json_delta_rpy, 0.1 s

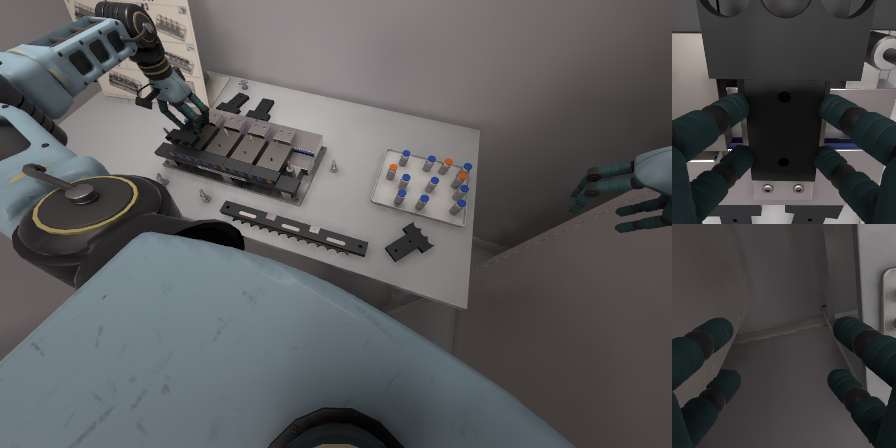R 520 -266 205, 0 0 -100, 0 100 0, 57, tips 19 -37 131, 19 36 131, -19 36 131, -19 -36 131. L 354 655 109, 0 0 -100, -22 98 0, 37, tips 19 27 130, 19 -27 130, -19 -27 131, -19 27 131. Base. Camera 106 34 550, 38 23 -90, 52 -86 0

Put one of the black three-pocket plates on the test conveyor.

{"left": {"position": {"x": -0.1, "y": 0.1, "z": -2.3}, "grip": 0.20}}
